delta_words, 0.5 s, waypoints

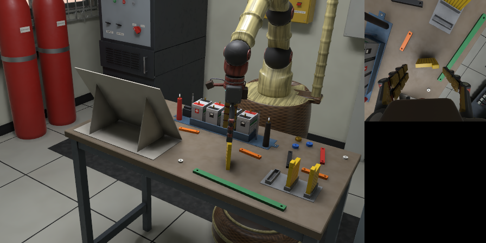R 178 581 1177, -1 100 0, -11 0 -99, 100. Base. Camera 713, 1 42 91, 100 -2 0

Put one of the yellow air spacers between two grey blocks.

R right 1 up 20 near 13 cw 36 close 39 B500500500
